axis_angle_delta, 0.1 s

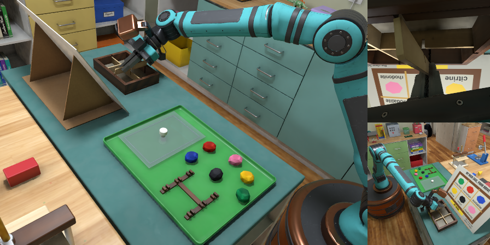R 887 -533 62, 73 30 -61, -51 83 -21, 3. Base. Camera 910 406 600, -22 -74 -63, -98 18 12

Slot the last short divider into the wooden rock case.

position: 0.0 0.2 -0.2; rotation: 0.88 0.48 -0.01 1.4; gripper: 0.0
base: 0.0 0.0 0.0
